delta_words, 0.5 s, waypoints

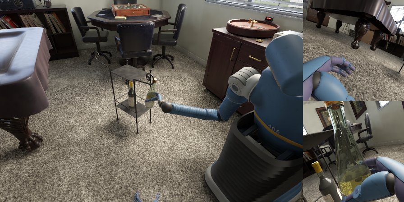R -23 845 1171, -84 33 42, 39 -16 91, 77, tips 14 0 145, 22 90 142, 5 93 143, -11 94 138. L -17 1103 489, -7 41 91, 99 11 3, 116, tips 15 24 140, 23 -107 142, 6 -107 142, -10 -108 137. Camera 1270, 0 60 80, 100 0 0

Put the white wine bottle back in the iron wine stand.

R left 82 down 33 away 64 tipaway 3 cw 3 tipleft 3 close 15t503536502i499468495m501483497r501490499 L right 0 open 1t500501500i500500500m500499500r500499500
